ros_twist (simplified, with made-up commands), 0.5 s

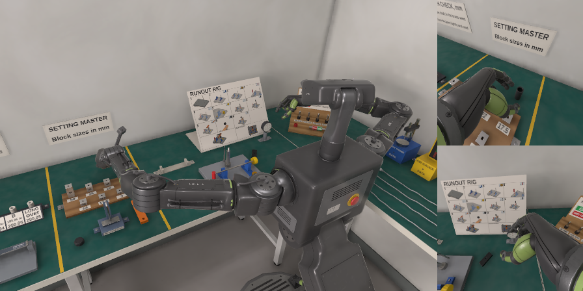R 501 -227 202, 17 62 -76, 96 -27 0, 33, tips 15 14 124, 15 80 126, 6 43 74, -10 40 66, -21 39 59. L 638 518 100, 45 -46 -77, -71 -70 0, 44, tips 15 -17 124, 24 -76 126, 6 -76 126, -10 -40 66, -21 -39 59. Base. Camera -450 653 882, 71 -41 -57, -49 -87 2

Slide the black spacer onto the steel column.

right_twist: {linear: {x: 0.000, y: -0.001, z: 0.000}, angular: {x: 0.00, y: 0.00, z: 0.00}}
right_gripper: {position: 0.033}
right_thumb: {thumb_x: 0.000, thumb_y: 0.000, thumb_z: 0.000}
right_index: {index_x: 0.000, index_y: 0.000, index_z: 0.000}
right_middle: {middle_x: 0.000, middle_y: 0.000, middle_z: 0.000}
right_ring: {ring_x: 0.000, ring_y: 0.000, ring_z: 0.000}
right_little: {little_x: 0.000, little_y: 0.000, little_z: 0.000}
left_twist: {linear: {x: 0.082, y: -0.016, z: -0.076}, angular: {x: 0.00, y: 0.00, z: 0.00}}
left_gripper: {position: 0.044}
left_thumb: {thumb_x: 0.000, thumb_y: 0.000, thumb_z: 0.000}
left_index: {index_x: 0.000, index_y: 0.000, index_z: 0.000}
left_middle: {middle_x: 0.000, middle_y: 0.000, middle_z: 0.000}
left_ring: {ring_x: 0.000, ring_y: 0.000, ring_z: 0.000}
left_little: {little_x: 0.000, little_y: 0.000, little_z: 0.000}
cmd_vel: {linear: {x: 0.000, y: 0.000}, angular: {z: 0.000}}
